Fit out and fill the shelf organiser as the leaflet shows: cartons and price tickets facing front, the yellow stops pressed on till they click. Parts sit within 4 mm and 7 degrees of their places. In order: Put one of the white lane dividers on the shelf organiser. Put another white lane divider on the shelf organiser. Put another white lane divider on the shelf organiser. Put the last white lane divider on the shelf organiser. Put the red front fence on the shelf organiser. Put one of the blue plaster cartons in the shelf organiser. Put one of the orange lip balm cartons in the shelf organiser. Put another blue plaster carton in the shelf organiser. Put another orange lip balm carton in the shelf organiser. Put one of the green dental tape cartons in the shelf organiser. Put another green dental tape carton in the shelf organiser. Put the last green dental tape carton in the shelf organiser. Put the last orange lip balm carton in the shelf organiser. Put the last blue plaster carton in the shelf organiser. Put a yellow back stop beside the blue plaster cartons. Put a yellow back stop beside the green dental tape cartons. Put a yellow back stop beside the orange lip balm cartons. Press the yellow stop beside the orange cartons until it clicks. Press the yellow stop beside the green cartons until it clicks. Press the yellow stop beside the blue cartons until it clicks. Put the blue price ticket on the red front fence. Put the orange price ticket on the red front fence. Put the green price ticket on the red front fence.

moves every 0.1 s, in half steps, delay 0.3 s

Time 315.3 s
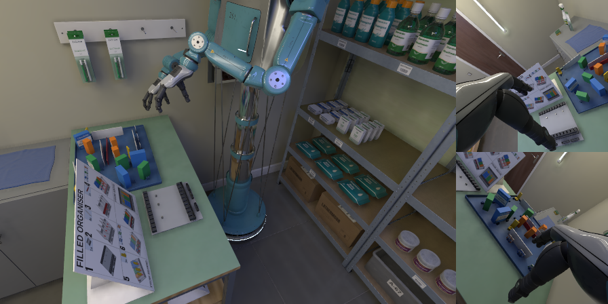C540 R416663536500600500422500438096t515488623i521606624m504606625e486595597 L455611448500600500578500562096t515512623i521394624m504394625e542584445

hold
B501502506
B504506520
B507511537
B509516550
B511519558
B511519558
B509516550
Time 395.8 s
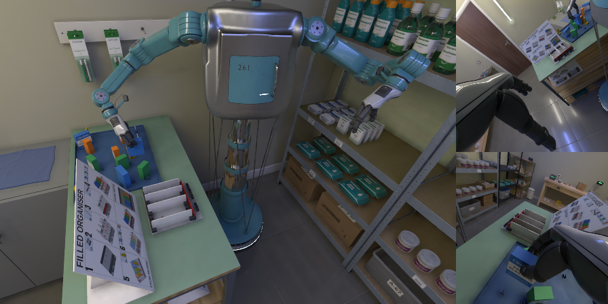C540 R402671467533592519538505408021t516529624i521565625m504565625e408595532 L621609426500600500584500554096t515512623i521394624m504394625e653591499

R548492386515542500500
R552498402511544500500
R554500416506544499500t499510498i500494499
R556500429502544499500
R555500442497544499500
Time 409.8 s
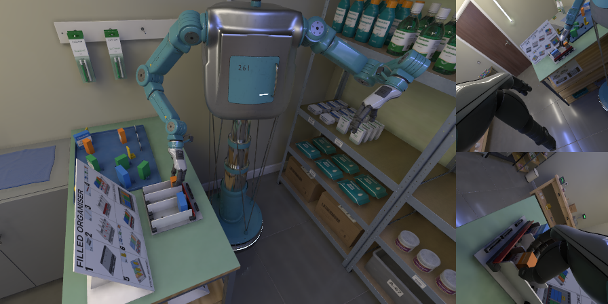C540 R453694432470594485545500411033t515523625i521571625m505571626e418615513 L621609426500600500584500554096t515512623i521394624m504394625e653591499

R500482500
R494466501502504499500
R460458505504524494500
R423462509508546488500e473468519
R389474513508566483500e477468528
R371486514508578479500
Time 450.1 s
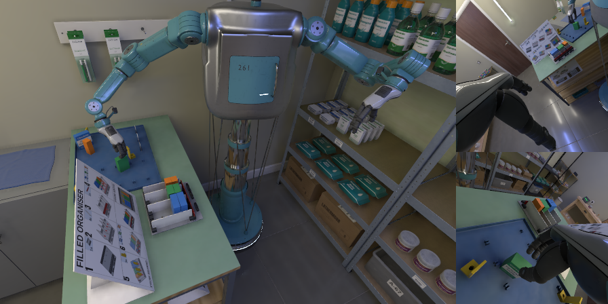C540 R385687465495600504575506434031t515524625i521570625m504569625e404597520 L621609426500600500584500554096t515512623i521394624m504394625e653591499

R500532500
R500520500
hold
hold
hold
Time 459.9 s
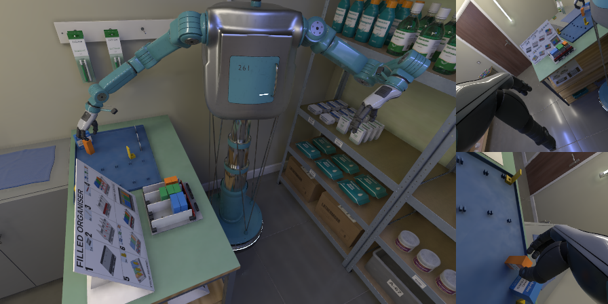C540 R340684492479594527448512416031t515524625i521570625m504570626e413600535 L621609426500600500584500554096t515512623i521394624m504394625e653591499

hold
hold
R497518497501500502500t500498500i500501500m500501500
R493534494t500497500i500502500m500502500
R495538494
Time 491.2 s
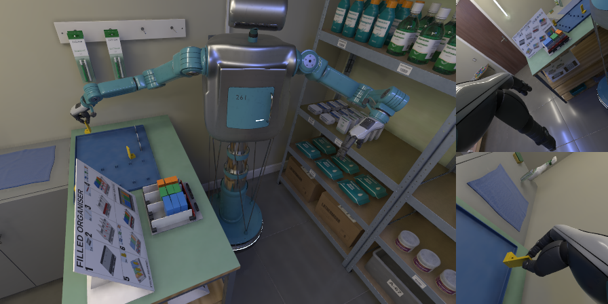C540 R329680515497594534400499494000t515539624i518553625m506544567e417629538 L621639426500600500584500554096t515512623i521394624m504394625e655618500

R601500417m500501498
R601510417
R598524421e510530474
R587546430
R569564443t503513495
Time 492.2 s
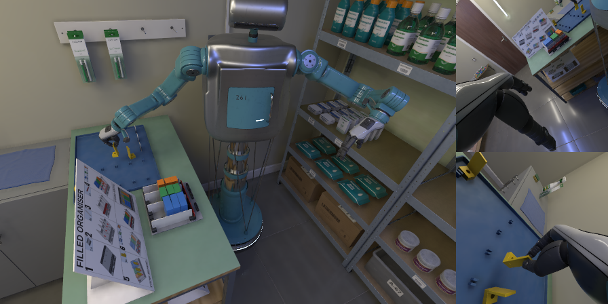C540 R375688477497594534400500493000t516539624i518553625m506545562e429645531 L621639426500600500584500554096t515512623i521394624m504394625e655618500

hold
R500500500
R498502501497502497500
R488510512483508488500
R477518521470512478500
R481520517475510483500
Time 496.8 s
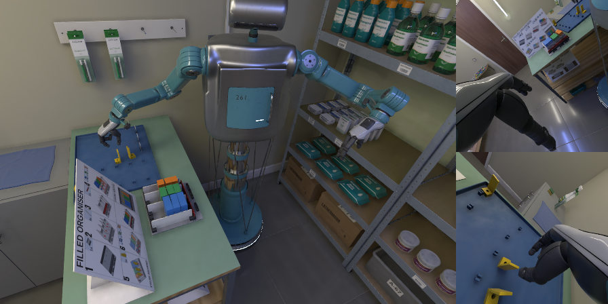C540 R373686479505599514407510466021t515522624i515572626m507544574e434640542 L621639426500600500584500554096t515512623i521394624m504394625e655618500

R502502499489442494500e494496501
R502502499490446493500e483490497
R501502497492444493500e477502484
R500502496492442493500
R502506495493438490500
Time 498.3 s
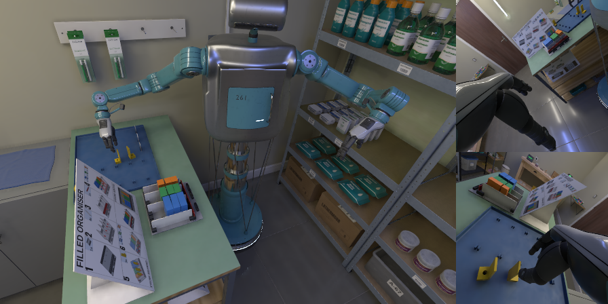C540 R375688477514599501515499401022t515521624i515572626m507544574e420633538 L621639426500600500584500554096t515512623i521394624m504394625e655618500

R502490504500462500500
R502492504502454499500
R500502504502462499500
R502512504500474500500
R501510502500486500500
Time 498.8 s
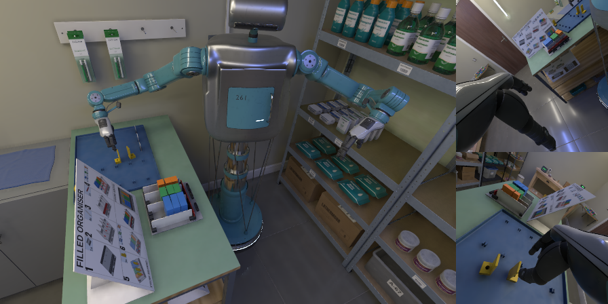C540 R375687477513599504535499407022t515521624i515572626m507544574e417631535 L621639426500600500584500554096t515512623i521394624m504394625e655618500

hold
hold
R501518502
R501534502501502502500
R501536502
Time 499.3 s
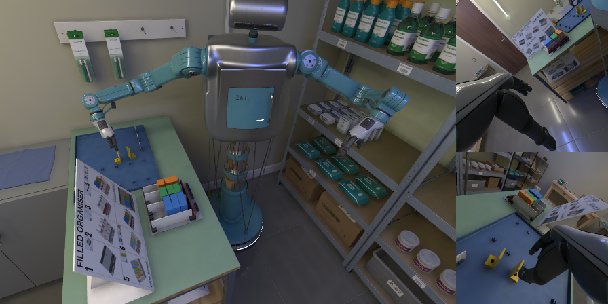C540 R375688478512599507551499414022t515521624i515572626m507544574e412629531 L621639426500600500584500554096t515512623i521394624m504394625e655618500

R500532500500502500500
R500518500
R500506500
hold
hold
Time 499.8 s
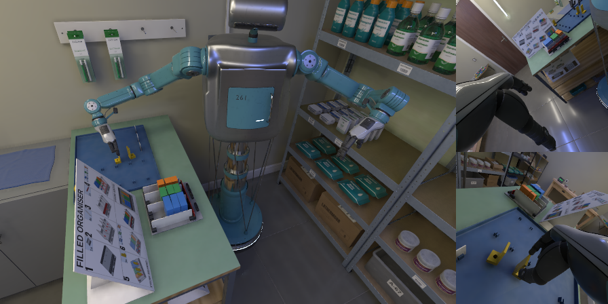C540 R376696478512599507550500413022t515521624i515572626m507544574e413632529 L621639426500600500584500554096t515512623i521394624m504394625e655618500

Rt500506500i500494500
hold
Ri500494500
Rt500504500i500493500
Rt500504500i501494500
Rt500501500i500497499
Rt500506499i501494498m500500499
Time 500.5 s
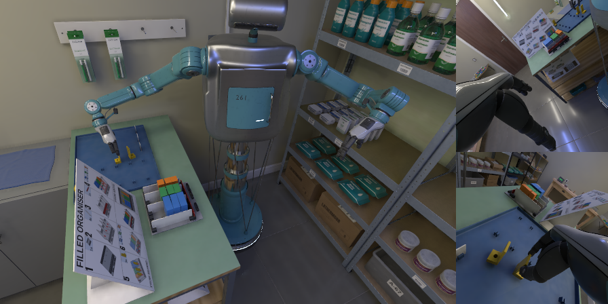C540 R376696478512599507550500413014t515527624i515567626m507544574e413632529 L621639426500600500584500554096t515512623i521394624m504394625e655618500

Rt501511497i502489496m500500497
Rt501514496i502487496
Rm500500497
Rt501514496i501487496m500500497
Ri502487496m500500497
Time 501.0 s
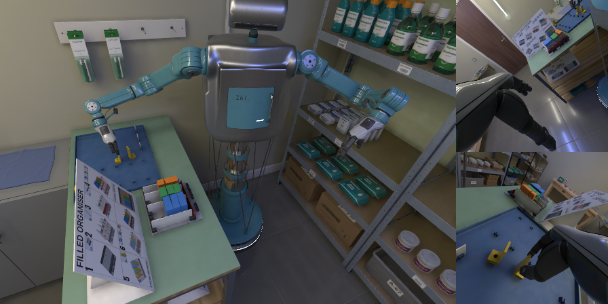C540 R376696478512599507550500413012t515527625i515564625m507544574e413632529 L621639426500600500584500554096t515512623i521394624m504394625e655618500

Rm500500497
hold
Rm500500497
R500488500
R500468500
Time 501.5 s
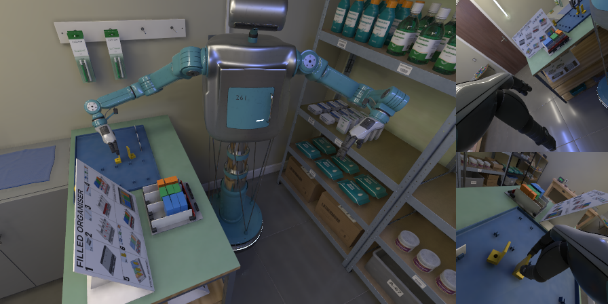C540 R376696478512599507550500413011t515528624i515564625m507544569e413632529 L621639426500600500584500554096t515512623i521394624m504394625e655618500

R509444491m500500497
R524420476502502499500
R545416453
R566430428501504497500m500501498
R581452411500504496500
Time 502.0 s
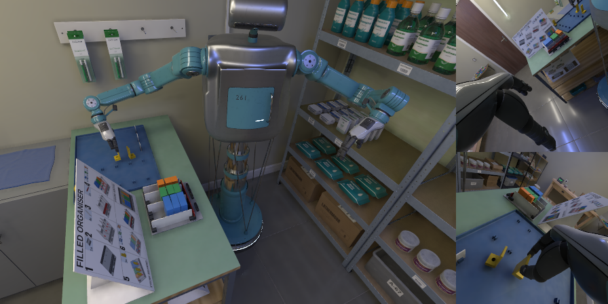C540 R376690478512599507550500413011t515528624i516564625m507544566e413630531 L621639426500600500584500554096t515512623i521394624m504394625e655618500

R586470404500504496500
R586482400500506496500
R585488396
R585490396498504496500
R584490394500506496500
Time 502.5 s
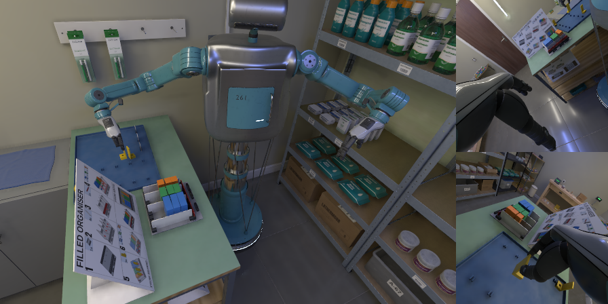C540 R394673458513599508547501412011t515528624i516564625m507545562e413630532 L621639426500600500584500554096t515512623i521394624m504394625e655618500

R583490392
R580490391499504498500e470492415
R578492390498506496500
R575494389498506496500
R573504388499506498500
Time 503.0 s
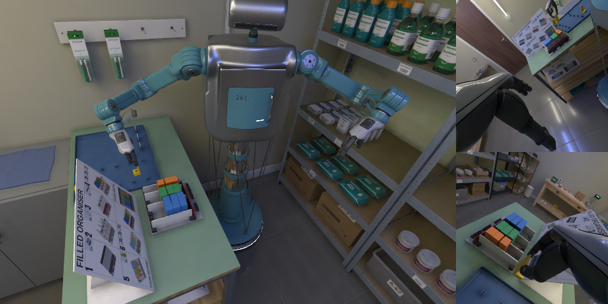C540 R417670430517598509543501410011t515528624i516564625m507545562e408632516 L621639426500600500584500554096t515512623i521394624m504394625e655618500

R568520393499506498500e511508394
R552534415
R531544447
R514538474497502499500
R505520491
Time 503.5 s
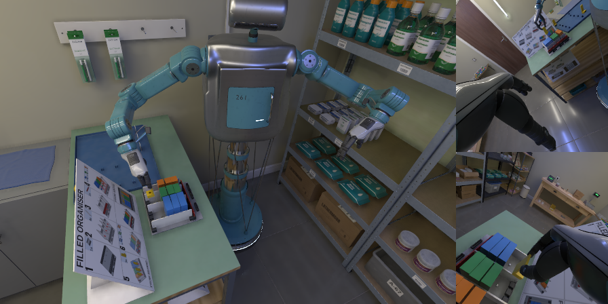C540 R437671401519598509539501408011t515528624i516564625m507545562e404630489 L621639426500600500584500554096t515512623i521394624m504394625e655618500

R499506498
Rt502514496
hold
hold
hold
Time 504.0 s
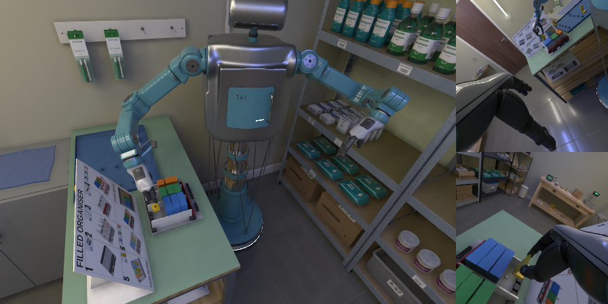C540 R441678394520598508538500407011t515528624i516564625m507545562e408635482 L621639426500600500584500554096t515512623i521394624m504394625e655618500

R505516502501502502500
R511534506
R515548509503502501500
R517554508503504501500
R514546507501502502500
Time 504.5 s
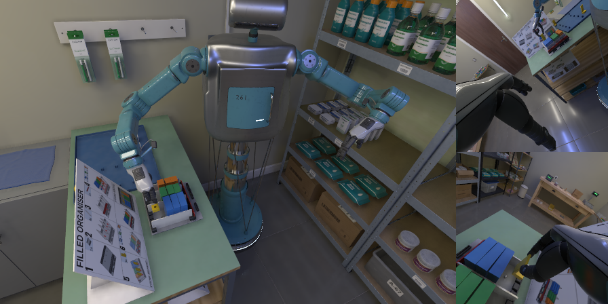C540 R441679394519598507537500407011t516528624i516564625m507545562e409635482 L621639426500600500584500554096t515512623i521394624m504394625e655618500

R509532505
R503516503
hold
hold
hold
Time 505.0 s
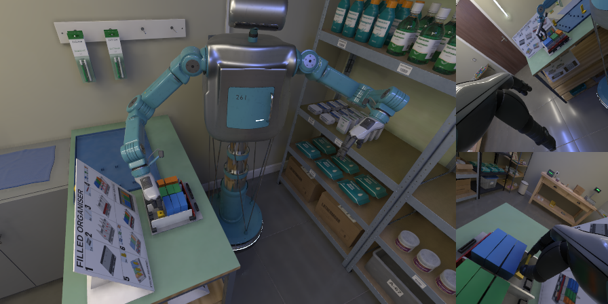C540 R445691396518598508535501407011t516528624i516564625m507545562e412640484 L621639426500600500584500554096t515512623i521394624m504394625e655618500

hold
R500500500
R500504500
R500510500
R500512500
R500512500
R500512500
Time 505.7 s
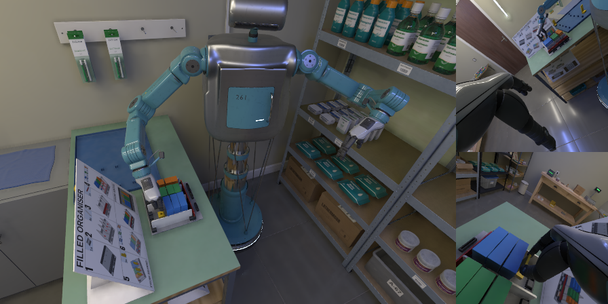C540 R445692396518598508535501407011t516528624i516564625m507545562e412640484 L621639426500600500584500554096t515512623i521394624m504394625e655618500

R500510500
hold
hold
Rt501512497i501488497
Rt501506499i501495499
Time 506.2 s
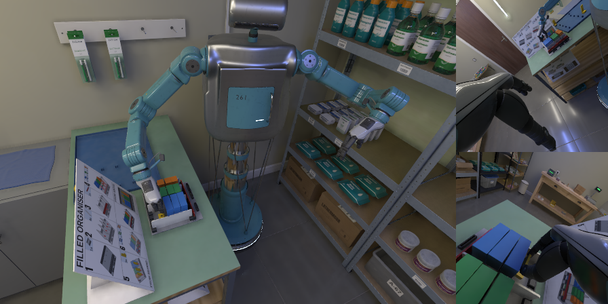C540 R445695396519598508535501407011t516528624i516564625m507545562e413641484 L621639426500600500584500554096t515512623i521394624m504394625e655618500

Rt500499500i501500500
Ri501501500
Rt500498500i500501500
Rt500498500i500502500
Rt500497500i500503500
hold
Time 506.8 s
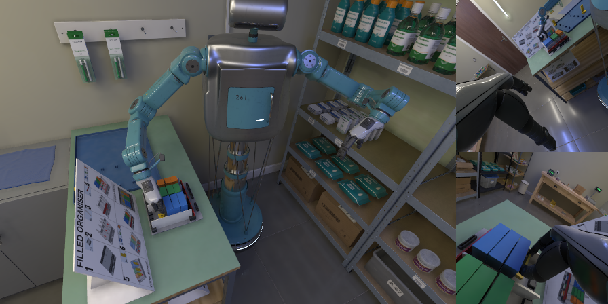C540 R445695396518598508535501407014t516527624i516565626m507545562e414641484 L621639426500600500584500554096t515512623i521394624m504394625e655618500

Rt500499500m500499504
Ri499501500m500498507
Rt499500500m500499509
R500488500i499501500m499499507
R498468501m499500505
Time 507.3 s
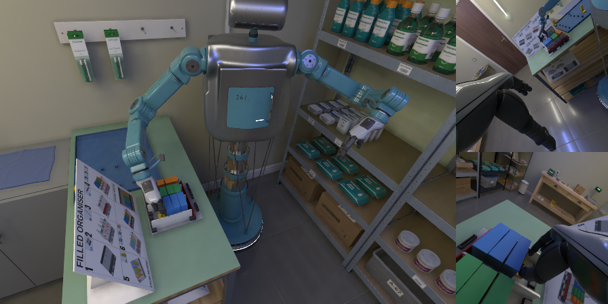C540 R445695396518598508535501407018t516524624i516569626m507545563e414641484 L621639426500600500584500554096t515512623i521394624m504394625e655618500

R487454525498502501500
R474450558496502500500
R457460590494502501500m500501501e477482605
R440478610490504502500e499494634
R425492617488506503500e510488645
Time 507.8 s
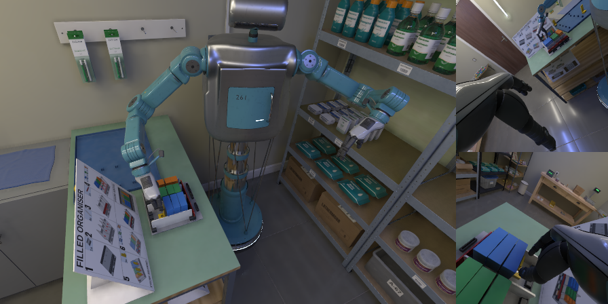C540 R444689398518598508535501406018t515524624i515570626m506543573e411639486 L621639426500600500584500554096t515512623i521394624m504394625e655618500

R412498612489506505500e518478632
R400504600493504508500e523474608
R389506585493504510500
R378506560494506511500
R368506538495508513500
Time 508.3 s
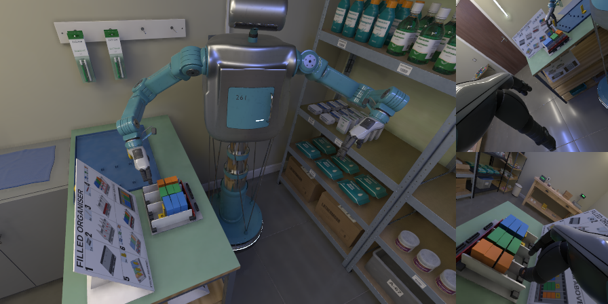C540 R427683425516599497531492405018t515524624i515570626m506544574e410634520 L621639426500600500584500554096t515512623i521394624m504394625e655618500

R364506509498506516500
R365506484501506517500
R369504458501506517500
R375502442503506516500
R383504430504504518500
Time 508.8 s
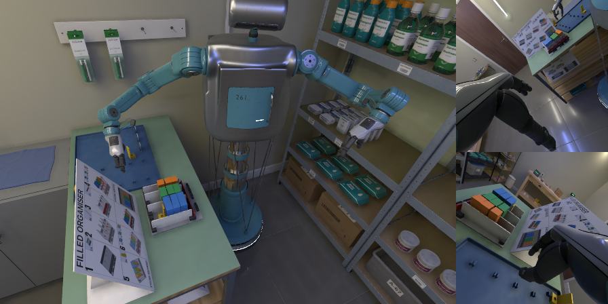C540 R394684439505600492527491404018t515524624i515570626m506544574e412629529 L621639426500600500584500554096t515512623i521394624m504394625e655618500

R391510424506504517500
R416512435504504514500
R445514457502504510500
R472512477
R488506492502502504500
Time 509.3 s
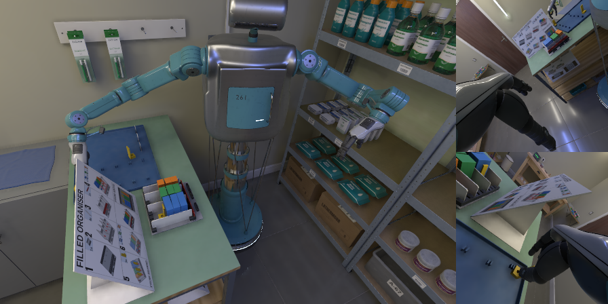C540 R362686424491599495525497403018t515524624i515570626m506544574e401626503 L621639426500600500584500554096t515512623i521394624m504394625e655618500

R497502499
hold
hold
R499518498501498502500
R499534498t500497500i500502500
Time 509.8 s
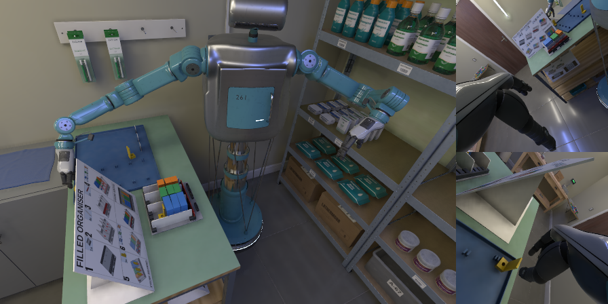C540 R354688418487599496523500403018t515524624i515570626m506544574e400624491 L621639426500600500584500554096t515512623i521394624m504394625e655618500

R499538498
R500532500t500498500
R500520500
hold
hold
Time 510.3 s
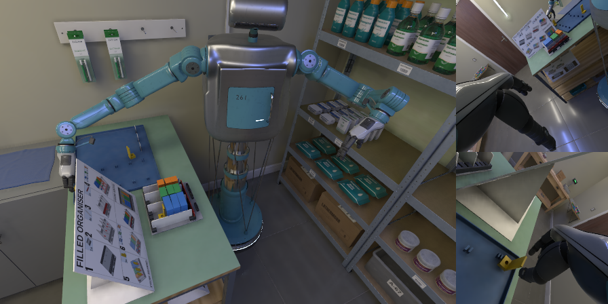C540 R353694418486599497524500403021t515522624i515571626m506544574e402627488 L621639426500600500584500554096t515512623i521394624m504394625e655618500

hold
hold
hold
R500498500
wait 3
Rt500505500i500493500
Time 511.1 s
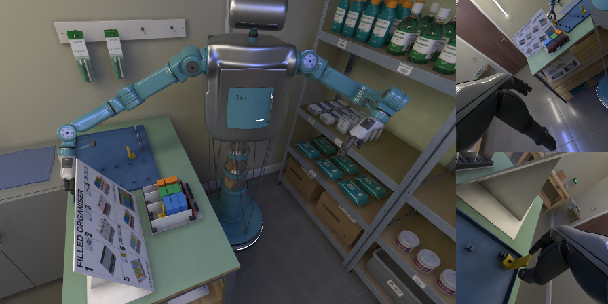C540 R353696418486599497523500403021t515521624i515572626m506544574e403627486 L621639426500600500584500554096t515512623i521394624m504394625e655618500

hold
Rt500505500i500493499
Rt500505500i500493499
Ri500494500
Rt500502499i500497499
Rt501507498i501493498m500500498
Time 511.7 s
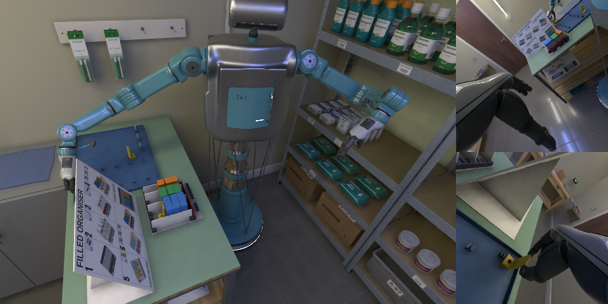C540 R353696418486599497523500403014t515526624i515565626m506544574e402627487 L621639426500600500584500554096t515512623i521394624m504394625e655618500

Rt501512497i502488496m500500497
Rt501513496
Rt501510498m500500497
Rt500500501i500500501m500500497
Rt499492503i498507503m500500503
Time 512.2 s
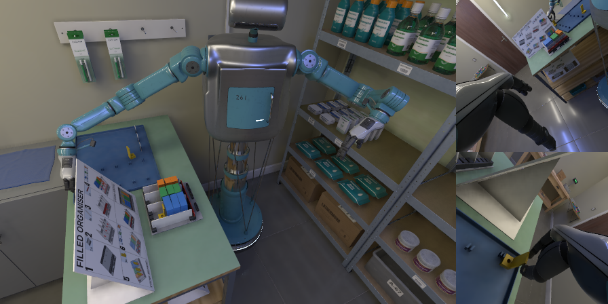C540 R353696418486599497523500403003t515532623i516557624m506544572e402627487 L621639426500600500584500554096t515512623i521394624m504394625e655618500

Rt499497503i499504503
Rt500501501i500500501
Rt500505500i500496500
Rt500506500i501495500
Rt500505500
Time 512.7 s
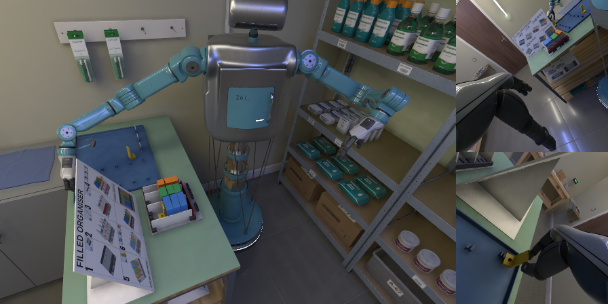C540 R353696418486599497523500403003t515533624i516558625m506544573e402627487 L621639426500600500584500554096t515512623i521394624m504394625e655618500

Rt500505500i501496500
Rt500505500
Rt500503499i500496499
Rt500501499i500498499
Rt500494499i499506500
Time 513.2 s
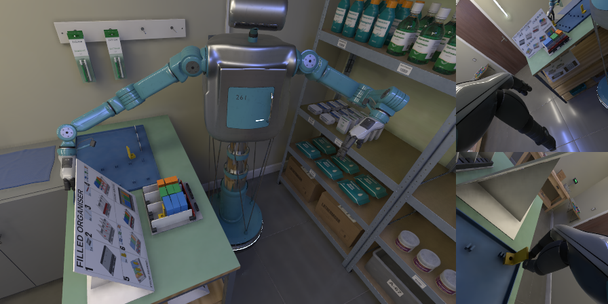C540 R353696418486599497523500403000t515539625i517553626m506544574e402627487 L621639426500600500584500554096t515512623i521394624m504394625e655618500

Rt500487500i499515500
Rt500485500i499517500
hold
hold
hold
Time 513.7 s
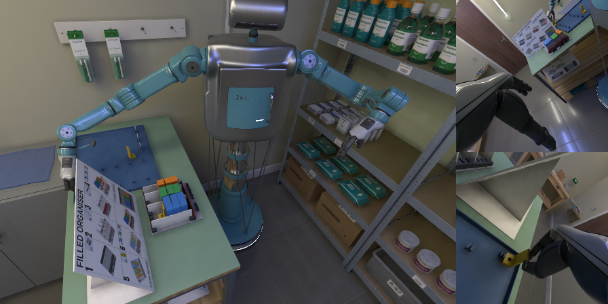C540 R353696418486599497523500403005t515533624i516560626m506544574e402627487 L621639426500600500584500554096t515512623i521394624m504394625e655618500

hold
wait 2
R501500502
R503500503
hold
R503500501
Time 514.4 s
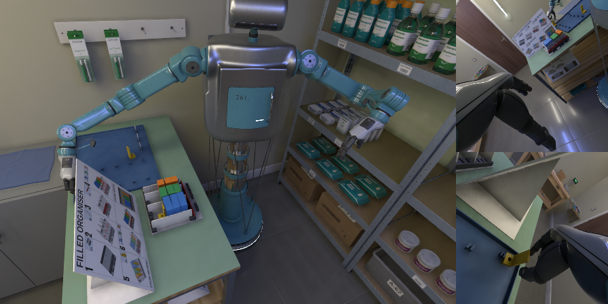C540 R353696418486599497523500403018t515524624i516570626m506544574e402627487 L621639426500600500584500554096t515512623i521394624m504394625e655618500

R502500499
hold
hold
Rt500505500i499495500
hold
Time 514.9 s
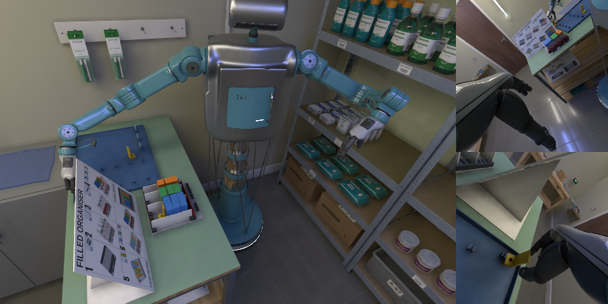C540 R354696418486599497523500403018t515524624i516570626m506544574e402628488 L621639426500600500584500554096t515512623i521394624m504394625e655618500

Rt500505500i500494500
Rt500504500i501494500
Rt500504500i501494500
Ri501494500
Rt500504500i500494500
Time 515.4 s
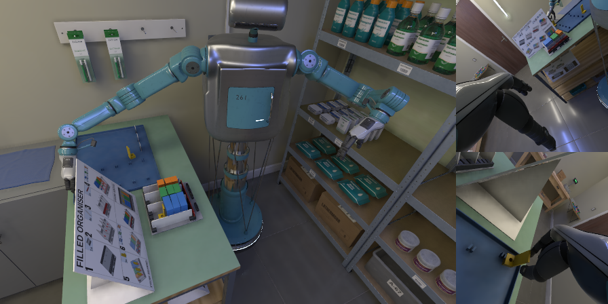C540 R354696418486599497523500403011t515529624i515565626m506544574e402628488 L621639426500600500584500554096t515512623i521394624m504394625e655618500

Rt500504500i501494500
Rt500504500i501494500
Rt500504500i501494499
Rt500504500
Rt500504500
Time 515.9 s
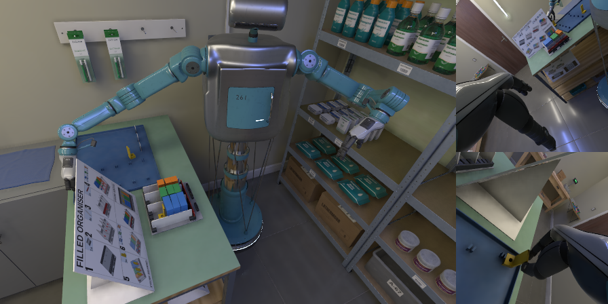C540 R354696418486599497523500403002t515534624i516557626m506544574e402628488 L621639426500600500584500554096t515512623i521394624m504394625e655618500

Rt500505500
Rt500505500
Rt500502499
Rt501506498i501493498m500500499
Rm500500497
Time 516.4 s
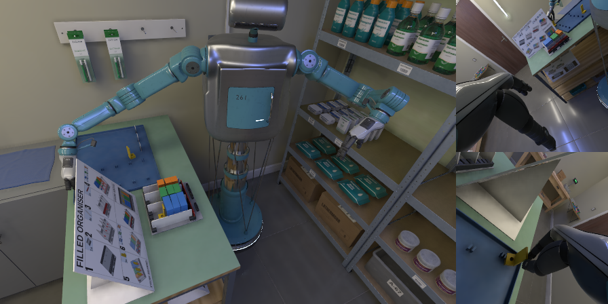C540 R354696418486599497523500403000t515539625i517552625m506544574e402628488 L621639426500600500584500554096t515512623i521394624m504394625e655618500

Rt500506498
Rm500500497
Rm500500497
Rm500500497
Rm500500497
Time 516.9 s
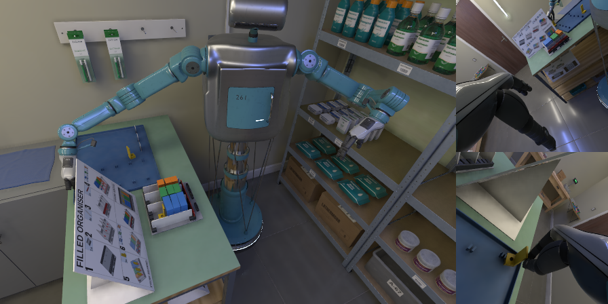C540 R354696418486599497523500403000t515540624i517551625m506544571e402628488 L621639426500600500584500554096t515512623i521394624m504394625e655618500

Rm500500497
Rt500504499i500496499m500500499
Rt500495500i499506501m500500502
Rt500485500i498517500m500500506
Rt500481500i498520500m500500506
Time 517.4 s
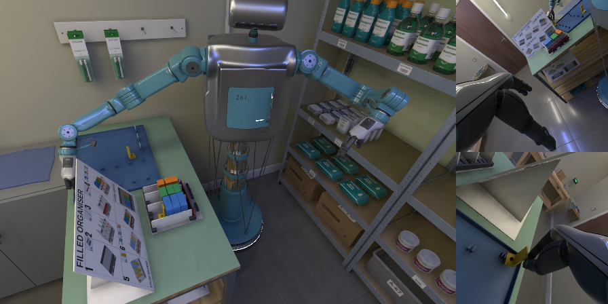C540 R354696418486599497523500403000t515540624i517551625m506544567e402628488 L621639426500600500584500554096t515512623i521394624m504394625e655618500

Rt500485500i499517499m500500505
Rm500500502
Rm500500501
Ri500501500
hold
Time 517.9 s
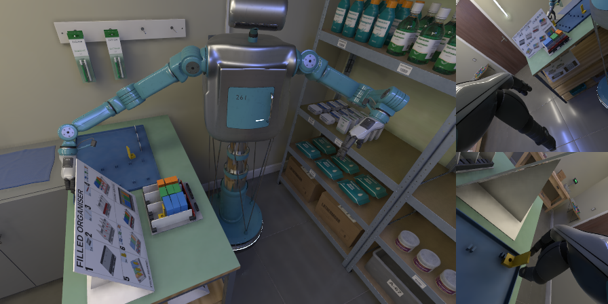C540 R354696418486599497523500403020t515522624i515570625m506544573e402628488 L621639426500600500584500554096t515512623i521394624m504394625e655618500

hold
R500492500
R498480501
R498468501499500498500
R497460499499502498500e487478519
R497466499
R500484500
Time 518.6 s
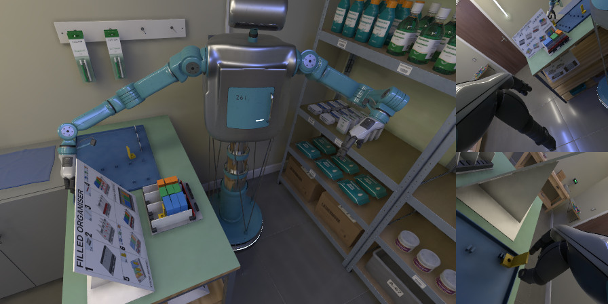C540 R354694418486599497523500403022t515521624i515572625m506544574e402627489 L621639426500600500584500554096t515512623i521394624m504394625e655618500

hold
hold
hold
R504494500495484509500
R510490498493470519500
